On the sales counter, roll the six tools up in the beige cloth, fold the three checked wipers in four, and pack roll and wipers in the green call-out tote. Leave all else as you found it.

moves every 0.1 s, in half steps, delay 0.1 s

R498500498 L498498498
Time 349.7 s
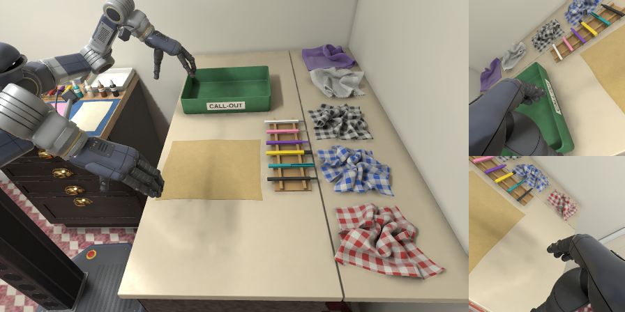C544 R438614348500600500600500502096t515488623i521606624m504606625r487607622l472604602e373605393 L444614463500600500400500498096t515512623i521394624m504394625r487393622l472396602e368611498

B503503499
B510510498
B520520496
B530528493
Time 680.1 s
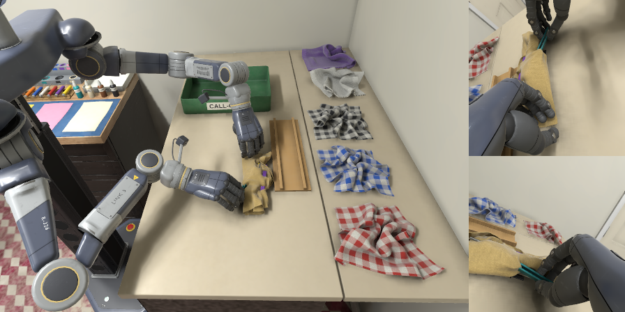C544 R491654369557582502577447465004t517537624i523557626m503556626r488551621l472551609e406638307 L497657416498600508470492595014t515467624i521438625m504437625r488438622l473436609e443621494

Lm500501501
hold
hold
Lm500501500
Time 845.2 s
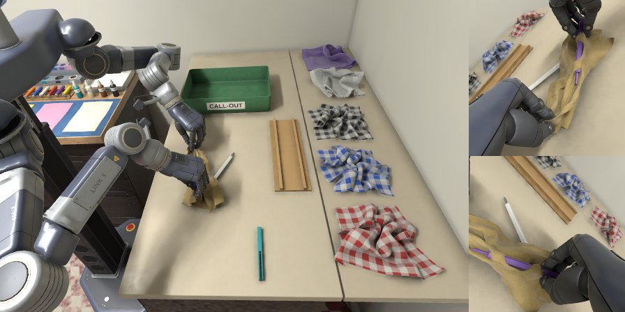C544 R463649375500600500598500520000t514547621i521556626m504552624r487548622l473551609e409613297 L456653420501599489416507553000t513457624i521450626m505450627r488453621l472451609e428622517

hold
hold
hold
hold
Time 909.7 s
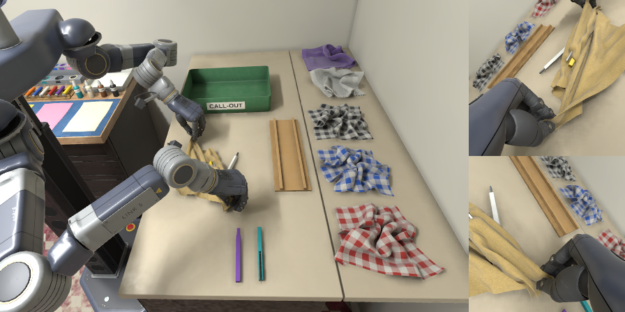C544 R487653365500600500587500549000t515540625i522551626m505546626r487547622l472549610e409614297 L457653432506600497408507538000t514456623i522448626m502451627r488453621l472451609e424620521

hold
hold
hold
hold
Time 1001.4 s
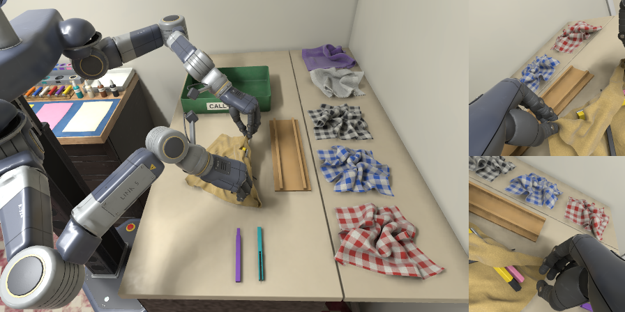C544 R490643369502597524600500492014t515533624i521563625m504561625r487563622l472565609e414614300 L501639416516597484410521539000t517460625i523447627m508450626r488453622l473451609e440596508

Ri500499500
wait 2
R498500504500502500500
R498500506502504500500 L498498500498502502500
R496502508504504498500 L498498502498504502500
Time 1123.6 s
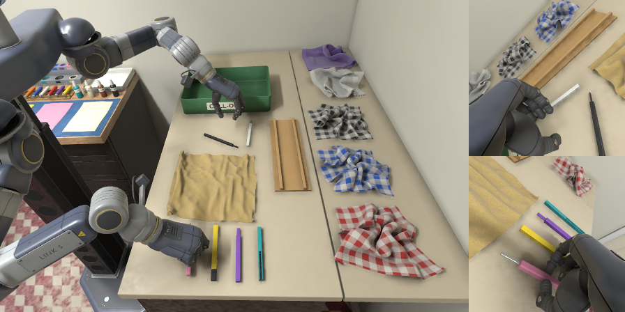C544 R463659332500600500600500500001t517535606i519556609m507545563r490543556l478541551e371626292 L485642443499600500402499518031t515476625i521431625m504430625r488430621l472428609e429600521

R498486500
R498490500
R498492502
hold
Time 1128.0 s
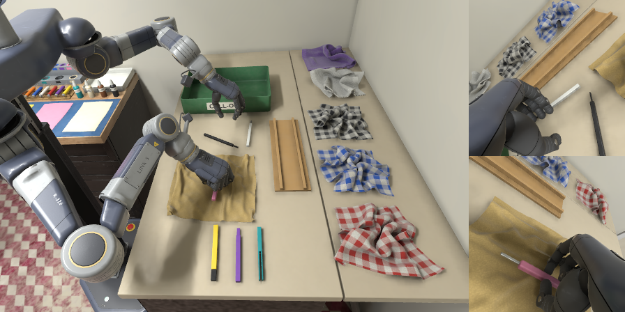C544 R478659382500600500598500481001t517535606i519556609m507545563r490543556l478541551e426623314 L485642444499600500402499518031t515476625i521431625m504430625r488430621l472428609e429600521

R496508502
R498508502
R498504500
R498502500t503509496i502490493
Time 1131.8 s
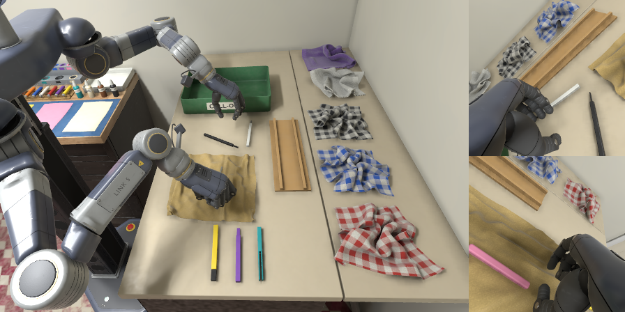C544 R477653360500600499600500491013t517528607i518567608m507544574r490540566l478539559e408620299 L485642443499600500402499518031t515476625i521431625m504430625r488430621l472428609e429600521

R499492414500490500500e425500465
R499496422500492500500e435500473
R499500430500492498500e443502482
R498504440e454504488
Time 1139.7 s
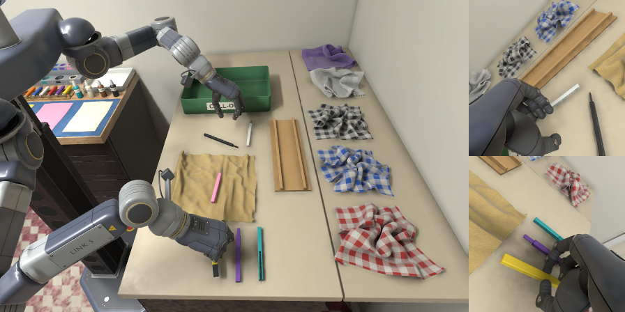C544 R478657333500600501600500500001t518534606i522556608m507545563r490543556l478542551e386624292 L485642443499600500402499518031t515476625i521431625m504430625r488430621l472428609e429600521

R499490522500504500500
R501488530
R502486540498506500500
R502484548498508500500e544486506
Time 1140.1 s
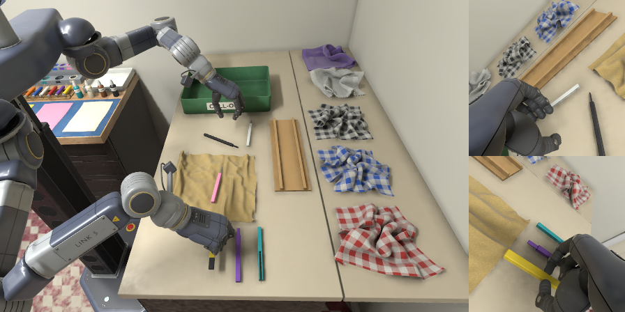C544 R478655338500600501600500497002t518534607i519556608m507545563r490543556l478542551e392623293 L485642443499600500402499518031t515476625i521431625m504430625r488430621l472428609e429600521

R502486554500508498500e550486512
R504490558500510500500e555492516
R501494566500510500500e563494524
R501496570498510500500e567494529
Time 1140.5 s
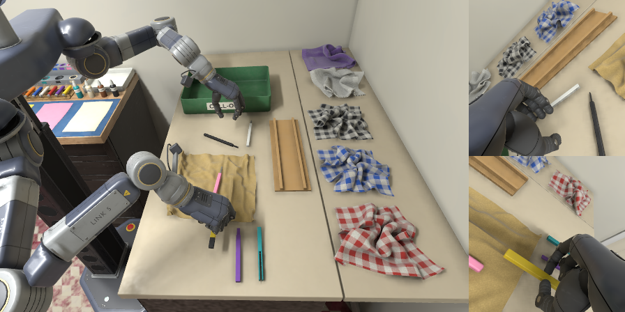C544 R479653349500600500600500490002t518534607i519556608m507545563r490543556l478542551e400621295 L485642443499600500402499518031t515476625i521431625m504430625r488430621l472428609e429600521

R503498572498510500500e571496537
R503500574500510500500e570498543
R503500574500510500500e570494549
R501500572500510500500
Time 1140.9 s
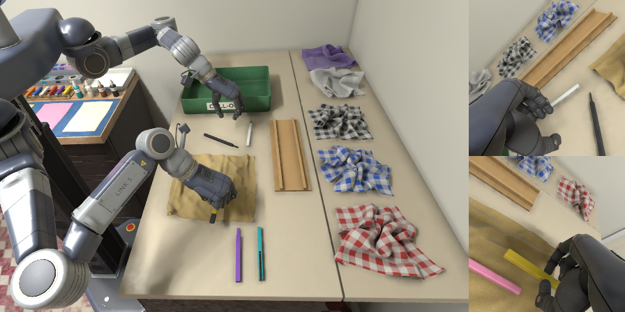C544 R480652367500600500598500482002t518534607i519556608m507545563r490543556l478542551e419619306 L485642444499600500402499518031t515476625i521431625m504430625r488430621l472428609e429600521

R502504564500508500500
R502508552500506500500
R501512538500504500500
R499514526
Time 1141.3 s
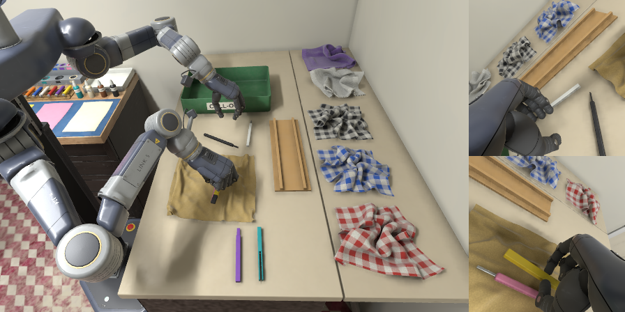C544 R481654380500600500597500476002t518534607i519556608m507545563r490543556l478542551e428620315 L485642444499600500402499518031t515476625i521431625m504430625r488430621l472428609e429600521

R497516516
R498516508e502504504
R498512504500502498500e502500502
R498508500
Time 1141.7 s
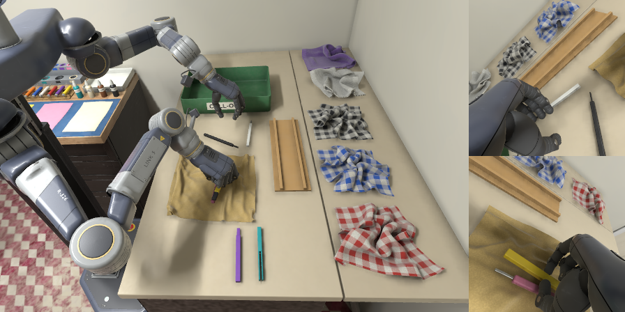C544 R481657384500600500597500476002t518534607i519556608m507545563r490543556l478542551e429621317 L485642444499600500402499518031t515476625i521431625m504430625r488430621l472428609e429600521

R498506500
R498504498
hold
hold
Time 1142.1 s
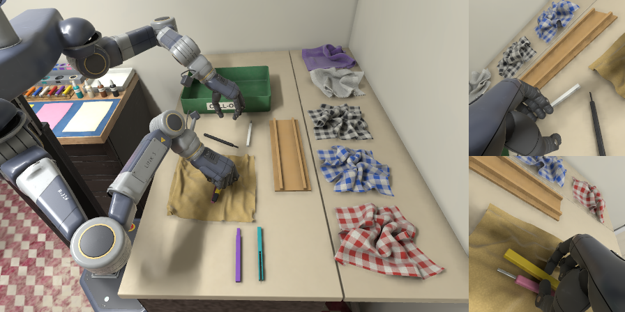C544 R481659384500600500597499475002t518534607i519556608m507545563r490543556l478542551e429622317 L485642444499600500402499518031t515476625i521431625m504430625r488430621l472428609e429600521

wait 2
Rt502508497i501493496
Rt500503499i500497499
Rt500499500i500501500
Rt500498500i500502500
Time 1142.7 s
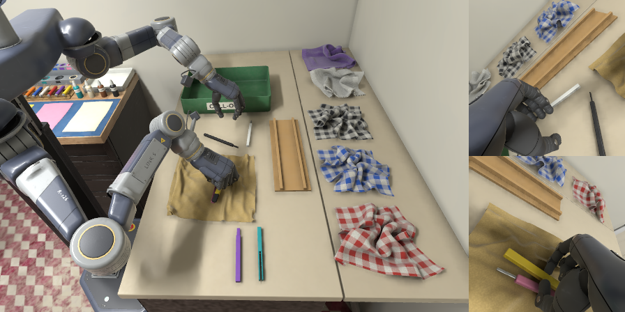C544 R481659384500600500597499475002t518534607i519556609m507545563r490543556l478542551e429622317 L485642444499600500402499518031t515476625i521431625m504430625r488430621l472428609e429600521

Rt500496500i500504499
Rt500495500i500504500
Ri499506500m500499505r500499502l500498503
Rt499500500i499504500m500499506r500498506l500499503
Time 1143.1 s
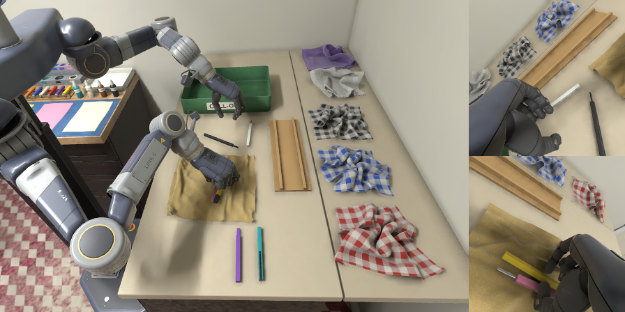C544 R481659384500600500597499475008t518530607i519560608m507545563r490543556l478542551e429622317 L485642444499600500402499518031t515476625i521431625m504430625r488430621l472428609e429600521

Rm499500507r500499505l501498506
Ri499500499m499500506r500499503l500499503
Rt500501499m500500505r500500502l501498504
Rm500499504r500500502l501499503
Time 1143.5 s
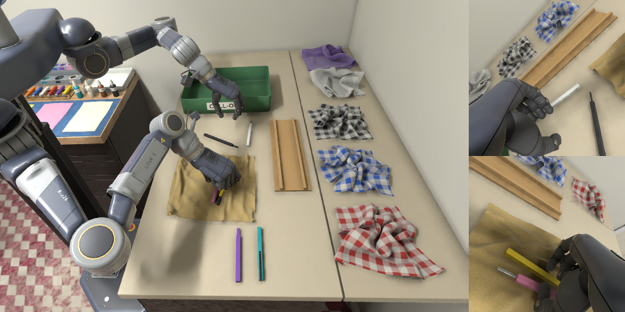C544 R481659384500600500597499475009t517530607i518564608m506544571r490541562l478540556e429622317 L485642444499600500402499518031t515476625i521431625m504430625r488430621l472428609e429600521

Rm500500502r500500503
hold
Rm500500501r500500502l500500501
hold
Rr500499501
hold
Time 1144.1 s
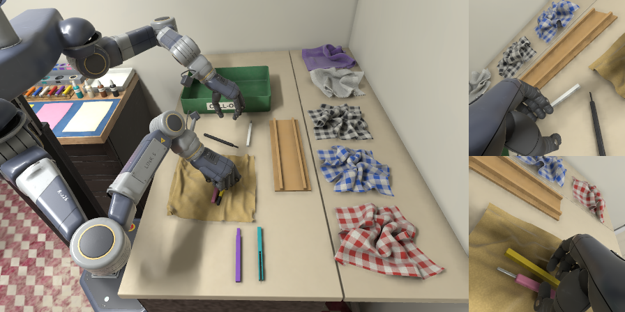C544 R481659384500600500597499475008t517530606i518564608m506543574r490540566l479539559e429622317 L485642444499600500402499518031t515476625i521431625m504430625r488430621l472428609e429600521

hold
hold
hold
R498500498
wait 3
R498494500t500498500i500501500
R498490500
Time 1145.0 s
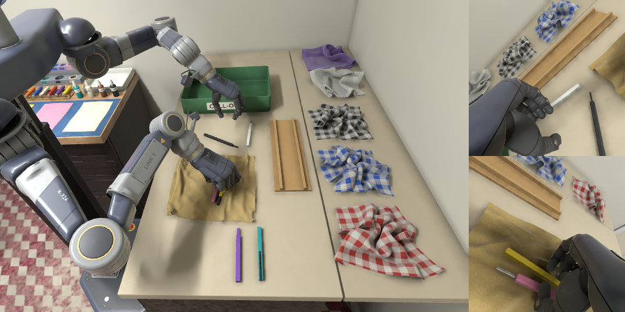C544 R481659383500600500597499475008t517530606i518564608m506543574r490540566l479539559e429622317 L485642444499600500402499518031t515476625i521431625m504430625r488430621l472428609e429600521

R498486496500498500500
R500482488
R503480472500496500500
R508482456500494500500
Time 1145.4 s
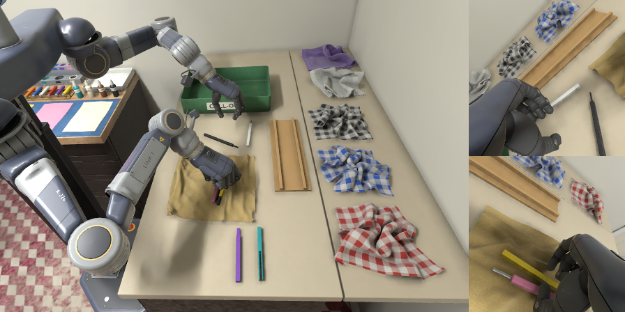C544 R481656382500600500597500475011t517529606i518565608m506543574r490540566l479539559e429621316 L485642444499600500402499518031t515476625i521431625m504430625r488430621l472428609e429600521

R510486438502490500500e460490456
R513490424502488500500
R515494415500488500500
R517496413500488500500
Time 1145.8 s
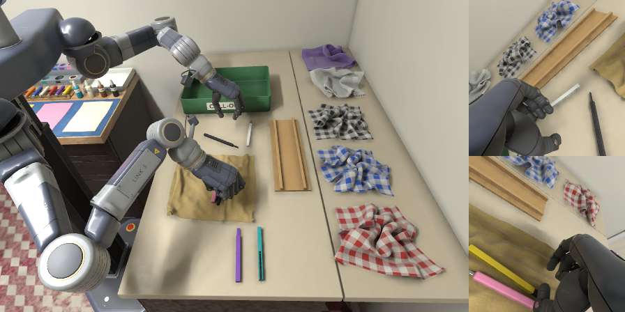C544 R484653369500600500598500482011t518529606i518565608m506543574r490540566l479539559e420619306 L485642444499600500402499518031t515476625i521431625m504430625r488430621l472428609e429600521

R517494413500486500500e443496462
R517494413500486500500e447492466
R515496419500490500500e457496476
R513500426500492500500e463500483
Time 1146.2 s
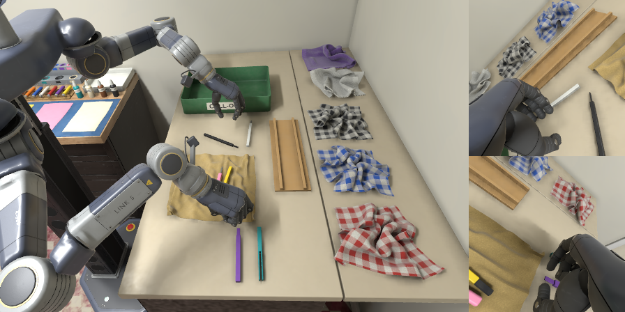C544 R488652350500600500600500493011t518529606i518565608m506543574r490540566l479539559e407619297 L485642443499600500402499518031t515476625i521431625m504430625r488430621l472428609e429600521

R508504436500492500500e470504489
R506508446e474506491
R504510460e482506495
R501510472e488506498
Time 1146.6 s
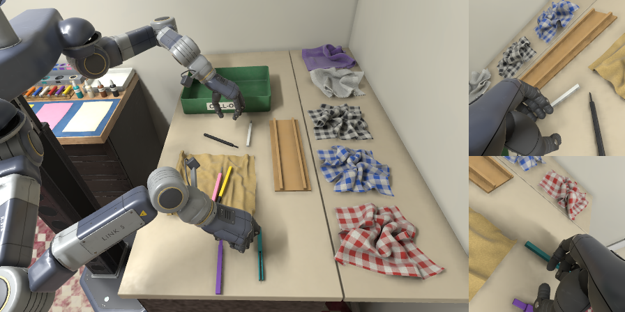C544 R491653335499600500600501498011t518529606i518565608m506543574r490540566l479539559e400619294 L485642443499600500402499518031t515476625i521431625m504430625r488430621l472428609e429600521

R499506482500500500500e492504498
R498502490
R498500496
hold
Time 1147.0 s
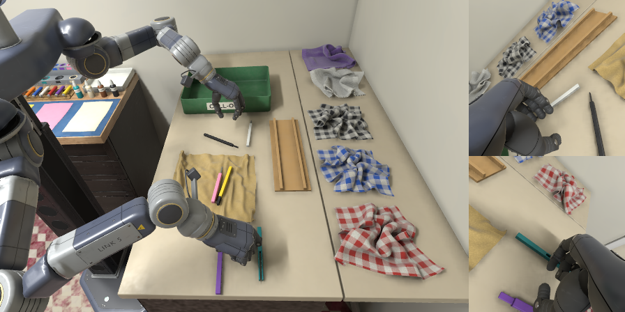C544 R491655330499600500600501498011t518529606i518565608m506543574r490540566l479539559e397620294 L485642443499600500402499518031t515476625i521431625m504430625r488430621l472428609e429600521

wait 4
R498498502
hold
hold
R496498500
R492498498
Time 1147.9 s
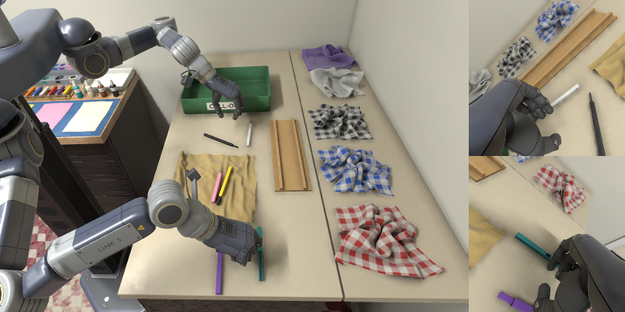C544 R491655330499600500600501498011t518529606i518565608m506543574r490540566l479539559e397620294 L485642443499600500402499518031t515476625i521431625m504430625r488430621l472428609e429600521

R486500495
R480500493500498498500
R476500489
R475500485
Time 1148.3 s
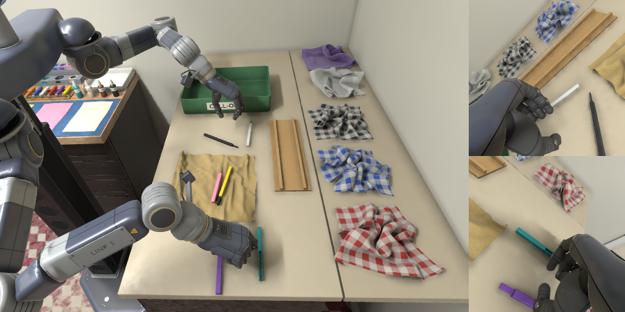C544 R488655329500600500600500499011t518529606i518565608m506543574r490540566l479539559e394621293 L485642443499600500402499518031t515476625i521431625m504430625r488430621l472428609e429600521

R473500485
R472502487
R478506491
R484510493
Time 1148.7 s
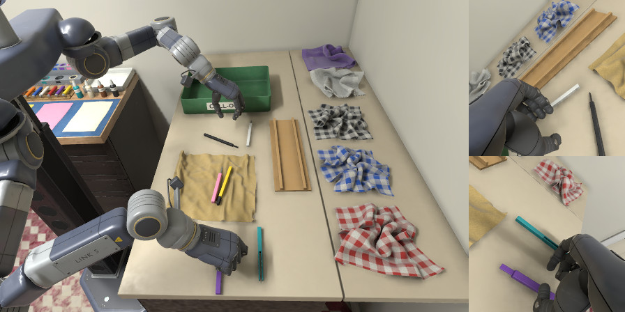C544 R483656325500600500600500499011t518529606i518565608m506543574r490540566l479539559e388623292 L485642443499600500402499518031t515476625i521431625m504430625r488430621l472428609e429600521

R488514496
R492518498e492504500
R496518500
R498514500
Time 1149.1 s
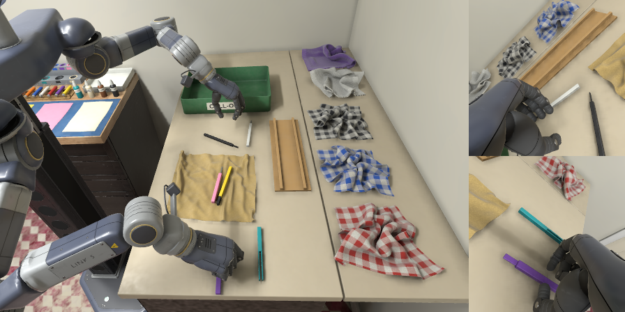C544 R481660324500600500600500499011t518529606i518565608m506543574r490540566l479539559e385625292 L485642443499600500402499518031t515476625i521431625m504430625r488430621l472428609e429600521

R498510500
R498506500
hold
hold
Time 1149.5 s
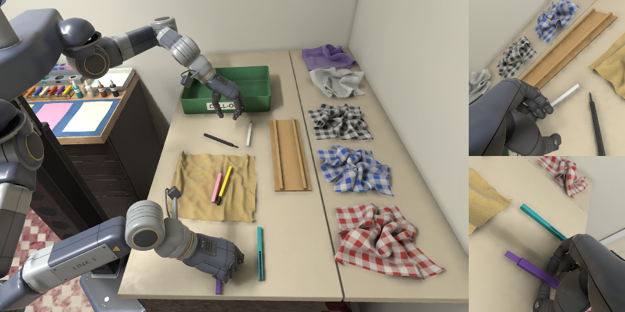C544 R481662324500600500600500499011t518529606i518565608m506543574r490540566l479539559e384626293 L485642443499600500402499518031t515476625i521431625m504430625r488430621l472428609e429600521

hold
R498498502
R498500502
hold
hold
R498500500
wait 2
Rt500504500i500496500
Rt500505500i500495500
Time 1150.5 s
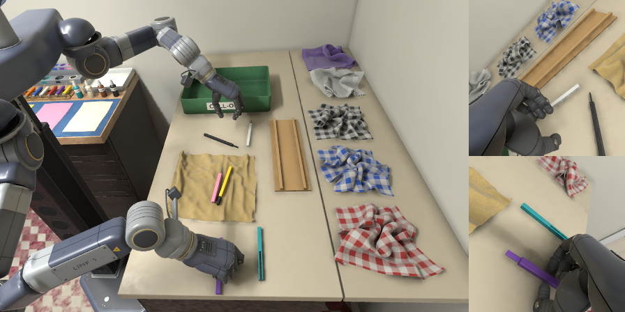C544 R481662324500600500600500499011t518529606i518565608m506543574r490540566l479539559e384626293 L485642443499600500402499518031t515476625i521431625m504430625r488430621l472428609e429600521

hold
Ri501495500
Rt500502500i501495500
Ri501495500
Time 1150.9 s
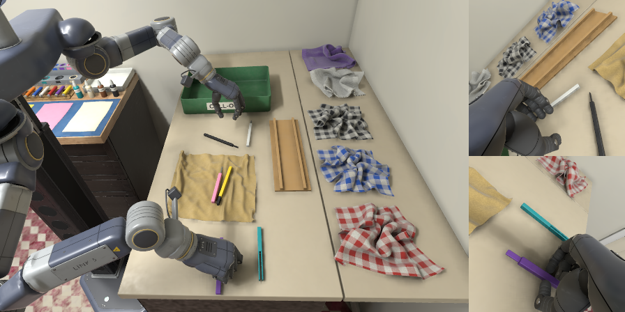C544 R481662324500600500600500499003t518533606i518559608m506543574r490540566l479539559e384626293 L485642443499600500402499518031t515476625i521431625m504430625r488430621l472428609e429600521

R498500502t500500501i500499500
Rt500500499i500499499m500500499
Rt500503498i500497498m500500497r500501498l500501498
Rt501505497i501495497r500500497l501500497
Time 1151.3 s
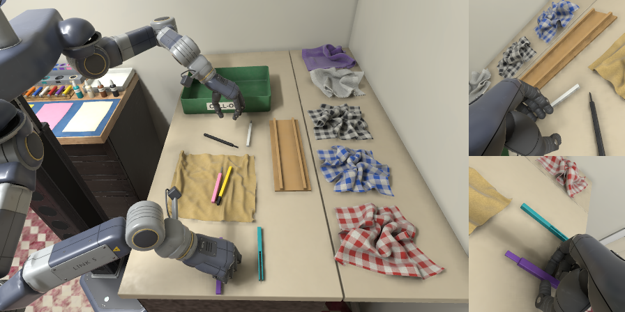C544 R481662324500600500600500499002t517533607i519557608m506543574r490540566l479539559e384626293 L485642443499600500402499518031t515476625i521431625m504430625r488430621l472428609e429600521

Rm500500497
R498502500t501506498i501494498m500500497r500500497l501501497
Rm500500497r500500497l501500498
R498500500m500500497l500500498
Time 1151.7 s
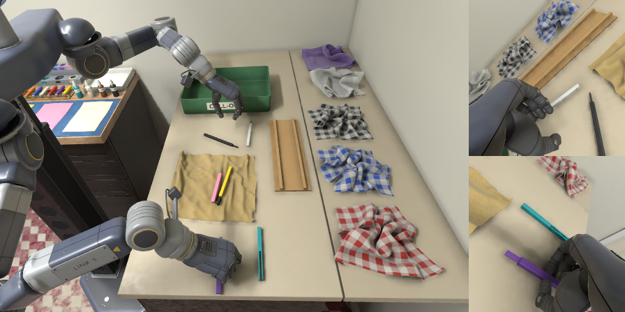C544 R481662324500600500600500499001t518534606i519557607m506543571r490540563l479539556e384626293 L485642443499600500402499518031t515476625i521431625m504430625r488430621l472428609e429600521

Rm500500497r500500497l500500498
hold
Rm500500497r500501497l500501498
hold
R498500500m500500497l500501498
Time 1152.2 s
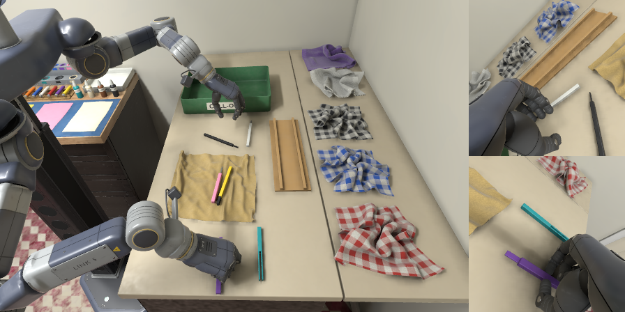C544 R481662324500600500600500499001t518534606i519556608m506544566r491540558l479540553e384626293 L485642444499600500402499518031t515476625i521431625m504430625r488430621l472428609e429600521

Rm500501498r499501499
hold
hold
Rm500501499r500501499l500501499
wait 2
R498498500t501508496i502492496r500501500
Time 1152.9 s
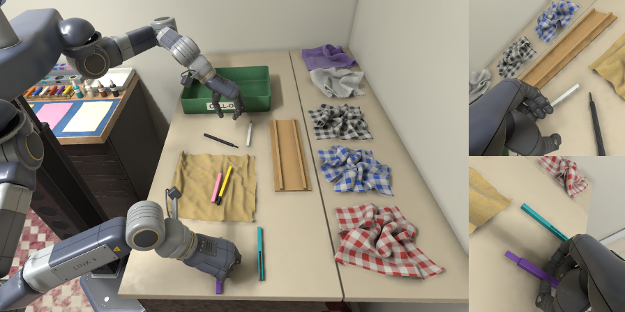C544 R481662324500600500600500499002t518534606i519556608m506545563r490542556l478542551e384626293 L485642444499600500402499518031t515476625i521431625m504430625r488430621l472428609e429600521

R498496500t501509495i502492495
R498492502t501510495i502491495
R498486502
R498484502
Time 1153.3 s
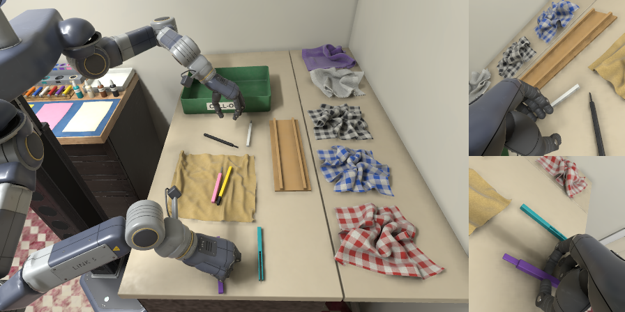C544 R481661324500600500600500499001t518535606i521556608m506545562r490543556l478542550e384626293 L485642443499600500402499518031t515476625i521431625m504430625r488430621l472428609e429600521

R498482502
R498480502
R498482500
R498484500
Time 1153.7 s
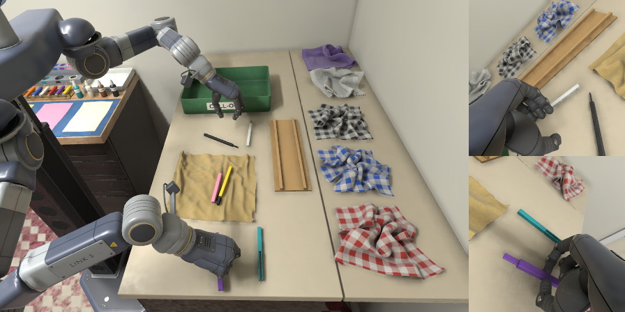C544 R481658324500600500600500499001t518535606i521556608m506545562r490543556l478542550e385624292 L485642443499600500402499518031t515476625i521431625m504430625r488430621l472428609e429600521

R498486502
R498490502
R498494502498502500500
hold
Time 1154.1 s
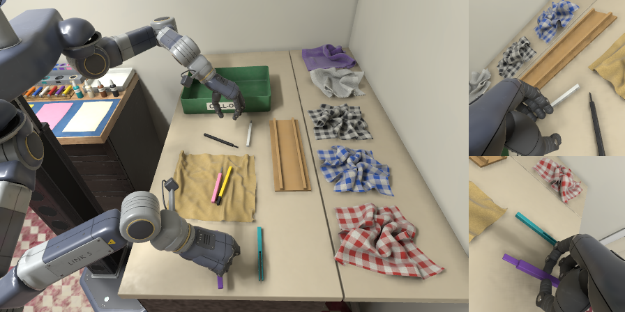C544 R481655324500600500600500498000t518535606i521556608m506545562r490543556l478542550e386623292 L485642443499600500402499518031t515476625i521431625m504430625r488430621l472428609e429600521

hold
R498498500
hold
hold
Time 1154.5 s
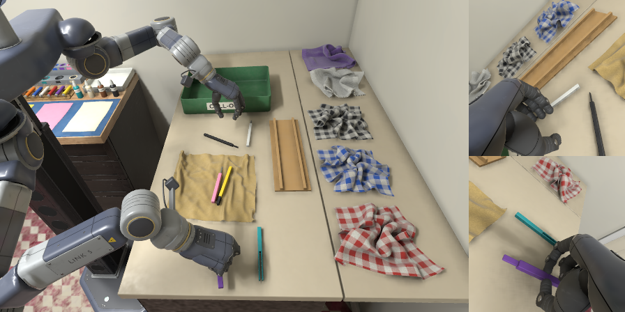C544 R481655324500600499600500498000t517535606i521556608m506545562r490543556l478542550e386623292 L485642443499600500402499518031t515476625i521431625m504430625r488430621l472428609e429600521

R498496506
R497492514t502509496i499490495
R497488524500502498500
R497486532
R494484540502504500500e522488501
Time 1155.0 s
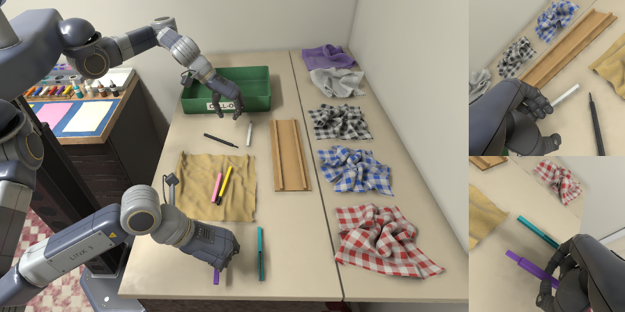C544 R481653328501600500600499497001t518535606i518556608m506545562r490543556l478542550e388622292 L485642443499600500402499518031t515476625i521431625m504430625r488430621l472428609e429600521

R494480546
R494482550500504500500
R492484554500506500500
R492490560
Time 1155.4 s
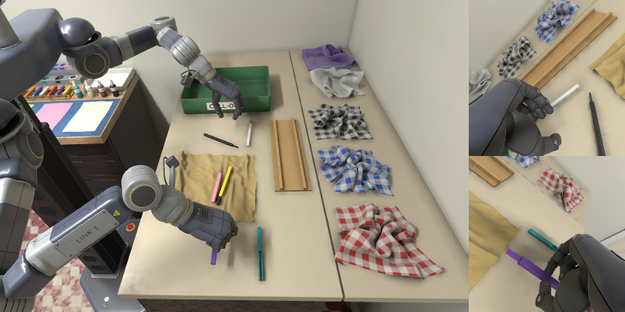C544 R480650337501600500600499494001t518534606i518556608m506545562r490543556l478542550e392620292 L485642443499600500402499518031t515476625i521431625m504430625r488430621l472428609e429600521

R489496566500504500500e544492512
R487500570500504500500e547494516
R487502574500504500500e555498524
R487506578500504500500e559500528
